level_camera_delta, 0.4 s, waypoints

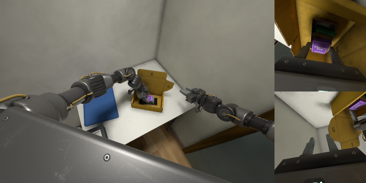R 323 648 449, -35 49 80, -91 0 -40, 40. L 79 772 464, 46 88 -6, 11 0 99, 63. Base. Head 18 56. Camera 825, 0 83 56, 100 0 0

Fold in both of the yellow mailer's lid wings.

R478500504499501500500 L487451498502489497481 B500500500 E499500
